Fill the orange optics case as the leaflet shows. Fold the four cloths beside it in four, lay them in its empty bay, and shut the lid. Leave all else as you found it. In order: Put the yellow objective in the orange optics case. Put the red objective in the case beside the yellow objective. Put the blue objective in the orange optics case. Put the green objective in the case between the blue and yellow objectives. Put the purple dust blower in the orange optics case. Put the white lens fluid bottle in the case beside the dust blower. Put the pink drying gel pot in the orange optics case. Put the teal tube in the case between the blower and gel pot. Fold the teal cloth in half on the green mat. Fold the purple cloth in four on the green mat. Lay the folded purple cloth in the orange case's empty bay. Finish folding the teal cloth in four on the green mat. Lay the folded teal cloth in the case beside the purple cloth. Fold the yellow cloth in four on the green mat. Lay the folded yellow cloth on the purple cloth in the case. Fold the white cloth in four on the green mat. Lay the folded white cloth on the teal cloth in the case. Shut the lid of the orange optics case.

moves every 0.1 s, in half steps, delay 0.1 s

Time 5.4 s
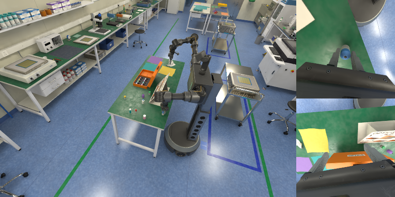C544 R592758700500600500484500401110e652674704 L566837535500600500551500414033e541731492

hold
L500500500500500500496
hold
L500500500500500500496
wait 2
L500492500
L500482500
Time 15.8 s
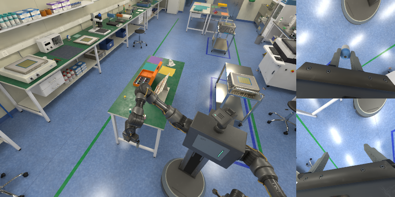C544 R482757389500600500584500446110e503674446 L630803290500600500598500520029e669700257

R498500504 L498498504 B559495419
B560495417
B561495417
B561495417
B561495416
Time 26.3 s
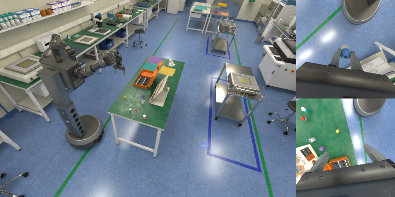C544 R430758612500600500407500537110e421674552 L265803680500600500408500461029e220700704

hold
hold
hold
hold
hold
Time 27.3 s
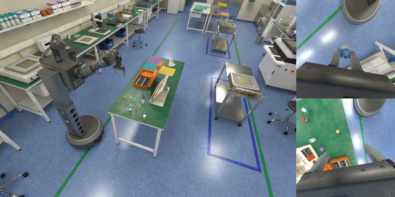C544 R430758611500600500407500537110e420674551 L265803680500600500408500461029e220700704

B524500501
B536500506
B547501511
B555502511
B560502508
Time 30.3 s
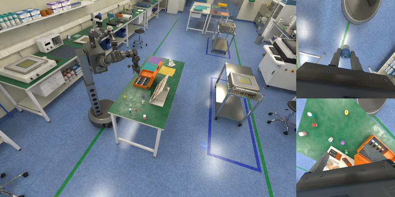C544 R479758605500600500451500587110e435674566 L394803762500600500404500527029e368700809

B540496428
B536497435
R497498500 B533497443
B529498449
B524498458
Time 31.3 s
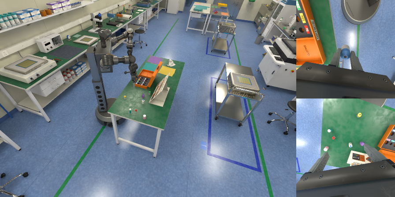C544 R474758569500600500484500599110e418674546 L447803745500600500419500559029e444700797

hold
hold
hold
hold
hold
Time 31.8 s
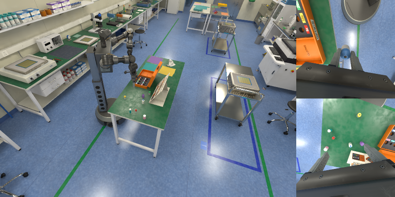C544 R474757570500600500484500599110e418674546 L447803745500600500419500559029e445700797

hold
hold
R500494500 L500494500 B500500500
R500482500e500482500 L500482500e500482500
R500466500e500466500 L500464500e500464500
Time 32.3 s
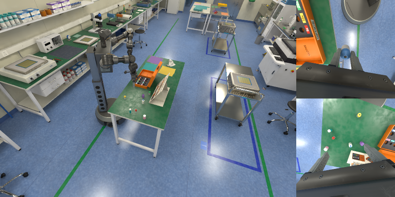C544 R474757570500600500484500599110e418674547 L447802745500600500419500559029e445700797

R499454501e499456501 L500452500e499454501
R497450500e497454503 L497448500e496452501
R499452499e499456501 L499454501e499454501
R500462500e501460499 L500462500e501460499
R500476500e504470496 L500476500e506472497
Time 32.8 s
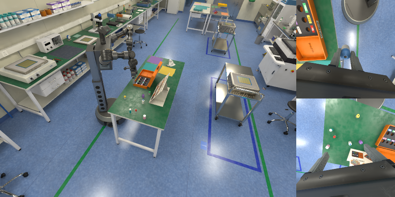C544 R474744570500600500484500599110e417663547 L447790745500600500419500559029e444688797

Le504488499
hold
L500498500
hold
hold
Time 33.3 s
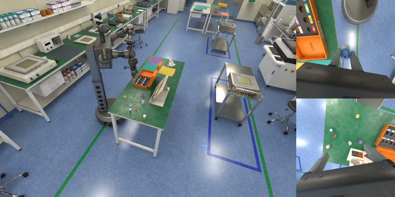C544 R474743570500600500484500599110e418659546 L447788745500600500419500559029e445685797

hold
R500502497
R496506493
R492510486501502499500
R488514478501504499500e482510487
R483520472501504499500e478512485
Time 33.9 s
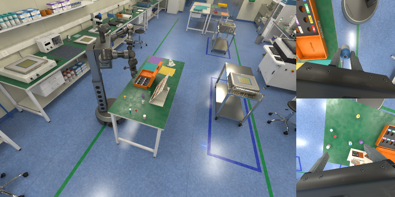C544 R473744568500600500484500599110e417660545 L447788745500600500419500559029e445685797

R478524471501504499500e474518481
R476532468e471526475
R473540468503502497500e468532472
R471548469504502499500e469538469
R467554473506502500500e469544469
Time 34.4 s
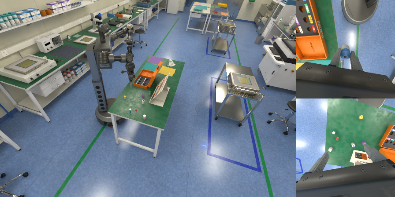C544 R468751560502600503487498599110e409666539 L447788745500600500419500559029e445685797

R465564480506502500500e469550469
R465570489507498499500e469556469
R466576499508496500500e476562471
R467580509508494500500e484568474
R470584520508490500500e490572477
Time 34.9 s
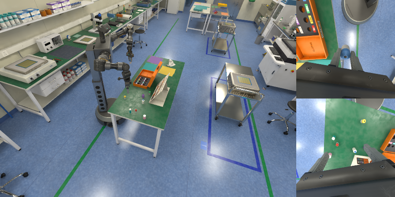C544 R460767556503600509487492599110e402681531 L447787745500600500419500559029e445685797

R472586532508488500500e499574482
R474584543510484502500e503576483
R477582554510480502500e513578488
R481576562508478500500e521576494
R485572569507476499500e533570497
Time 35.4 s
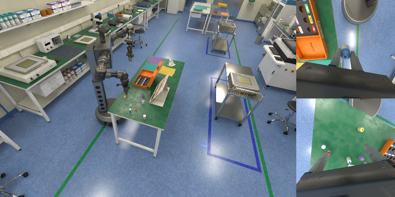C544 R451792565500598518474482595110e402701526 L447788745500600500419500559029e445685797

R486566573507472499500e539560504
R486556570504470499500
R486550567503468497500
R491542566502466496500e550546513
R492536559500466494500e557528518
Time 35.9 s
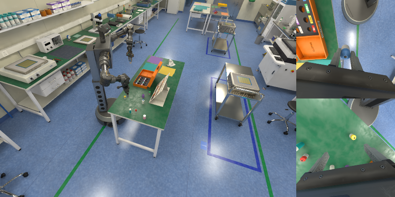C544 R448808584495597523450478584110e413717528 L447788745500600500419500559029e445685797

R492528551497466494500e563516524
R491522544495466494500e563506524
R492518532493466496500e557506523
R495514521492468494500e553500525
R497510514492470494500e551492526
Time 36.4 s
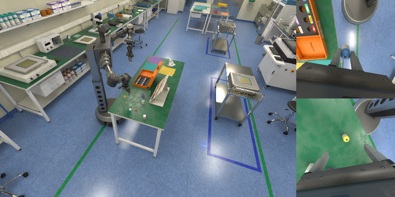C544 R446816597494598518425483564110e428722533 L447788745500600500419500559029e445685797

R501504507492474494500e546484523
R501502501490476493500e540484523
R502500496489476494500e539482521
R502498493490480495500e532482520
R502496490490484495500e528480515
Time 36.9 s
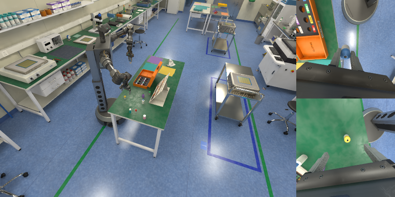C544 R446817598496600508411493545110e440718540 L447788745500600500419500559029e445685797

R503496489493486496500e521478513
R503498492493488496500e519486512
R502496493494490497500e512490508
R500496494496494498500
R502500496
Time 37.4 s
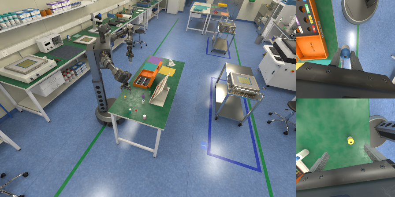C544 R447816596500600501406500533110e445714543 L447787745500600500419500559029e445685797

hold
hold
R499504501500500500495
R494508503500500500479
R490516504e499520499
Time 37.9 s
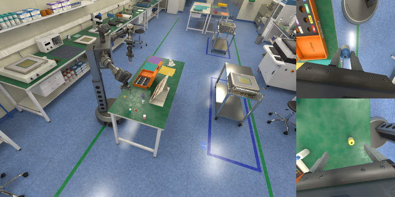C544 R447817595500600500405500533110e446714543 L447788745500600500419500559029e445685797

R487522507500500500465e497532500
R484528506e496538498
R484530506500500500475e494540500
R484532506e494538500
R487534507500500500488e493540501
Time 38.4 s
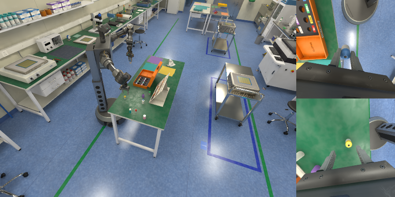C544 R444823597500600500405500533057e445722544 L447788745500600500419500559029e445685797

R490538504e496534504
R491544503500500500496
R496546501
R499542501
R500530500
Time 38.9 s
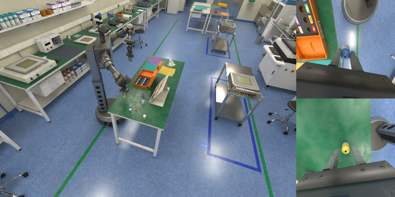C544 R441834598499600500405500532041e445731545 L447788745500600500419500559029e445685797

R500518500
R500508500
hold
hold
hold
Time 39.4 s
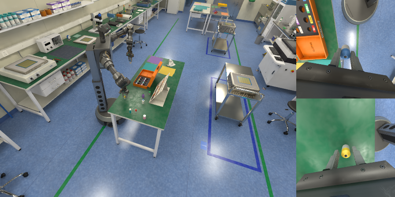C544 R441839598500600500405500533041e445734546 L447788745500600500419500559029e445685797

R499500501500500500496
hold
R500500500500500500496
R500500500500500500496
R500500500500500500496
R500500500500500500496
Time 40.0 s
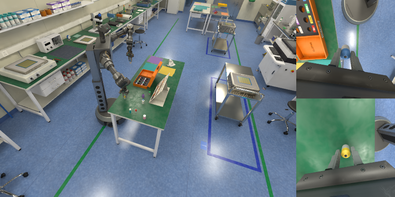C544 R441839598500600500405500533033e445734546 L447788745500600500419500559029e445685797

R500500500500500500496
R500500500500500500496
R500500500500500500496
hold
hold
R500498500500500500496
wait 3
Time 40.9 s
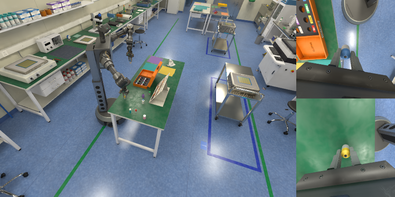C544 R442839598500600500405500533026e445734546 L447788745500600500419500559029e445685797

R497492500
R499482501
R501464501
R504450507
R513450529
R525456556
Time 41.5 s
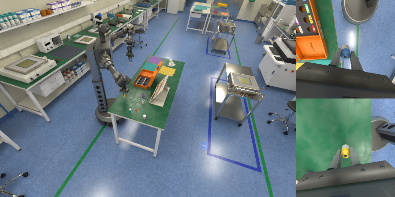C544 R442832599500600500405500533026e445730545 L447788745500600500419500559029e445685797

R537468578e589490581
R543478588e591492595
R545482589e581492599
R542482589e569492597
R541482591e562486596
